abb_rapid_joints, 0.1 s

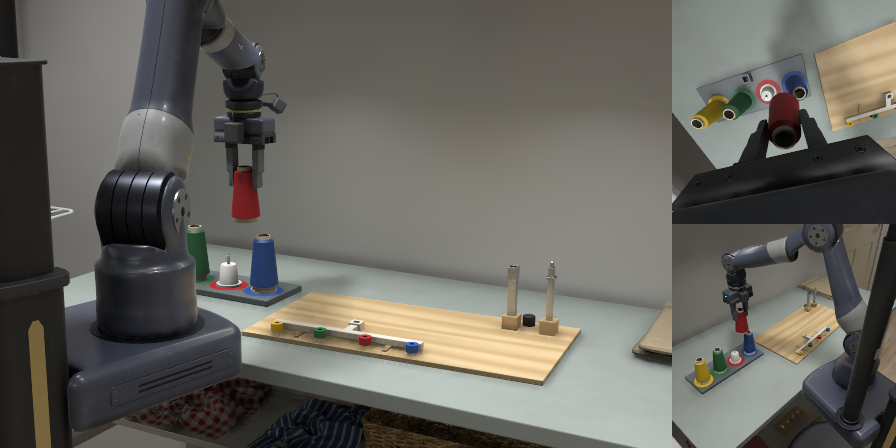R joints -30 33 75 -1 72 18, 478 241 228, 0 -1 -100, 22 -98 1, 43. Torso joints 462. Camera -758 -1106 544, 73 65 -21, 67 -74 0
MoveAbsJ [-30.1,33.3,75.4,-0.5,71.6,17.5], vmax, fine, tool0;
g_MoveTo 43.5;
Set_torso [461.6];

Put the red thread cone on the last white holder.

MoveAbsJ [-34.0,36.1,71.6,-0.2,72.5,21.3], vmax, fine, tool0;
g_MoveTo 37.5;
